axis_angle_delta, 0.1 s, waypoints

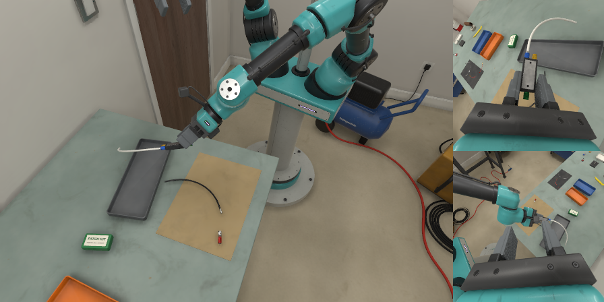R 628 -145 478, 42 67 -61, 89 -44 14, 47. L 756 -55 180, 75 -39 -53, -65 -54 -53, 27. Camera 1128 330 773, -53 -34 -78, -55 83 0

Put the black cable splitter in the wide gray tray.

right position: 0.0 0.0 0.0
left position: -0.2 -3.4 -0.5; rotation: -0.22 0.34 0.91 17.5; gripper: 0.0
